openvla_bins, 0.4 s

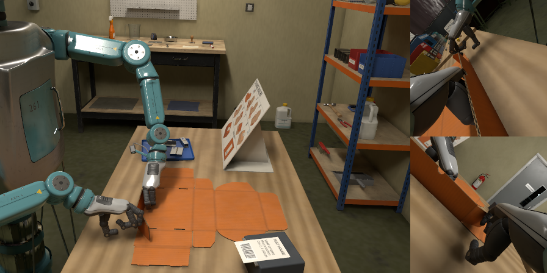R -211 260 1016, 30 87 39, 95 -31 -3, 26, tips 16 18 106, 16 75 107, 6 43 74. L -174 217 1194, -3 93 38, -1 -38 93, 25, tips 17 -19 106, 17 -75 106, 6 -44 74. Base. Camera 657, 4 -93 -38

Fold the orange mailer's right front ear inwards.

151 119 147 128 125 136 70 128 128 128 128 128 128 128 128 128 128 128 128 128 128 128 71 127 128 128 127 128 129 128 128 128 128 128 128
